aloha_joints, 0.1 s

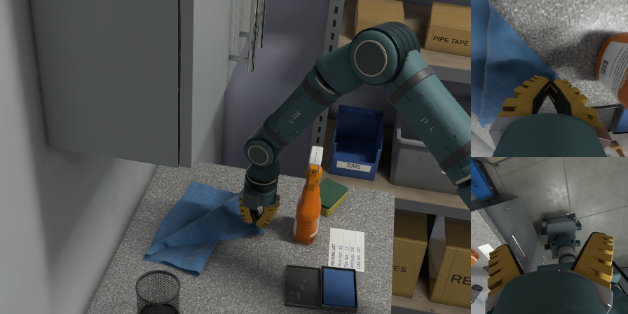R joints -43 37 -9 104 -14 52 44, 459 75 248, 0 0 -100, 0 -100 0, 87. L joints 47 36 -29 99 19 30 -91, 249 656 40, 0 2 -100, -14 -99 -2, 0. Torso joints 185. Camera -905 384 1058, 78 22 -59, 31 -95 5
[0.821, 0.628, -0.508, 1.721, 0.326, 0.523, -1.591, 0.00, -0.745, 0.638, -0.164, 1.812, -0.240, 0.914, 0.771, 1.00, 0.185]

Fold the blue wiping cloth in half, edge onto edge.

[0.821, 0.628, -0.507, 1.720, 0.326, 0.523, -1.591, 0.38, -0.745, 0.639, -0.164, 1.812, -0.240, 0.914, 0.771, 1.00, 0.185]
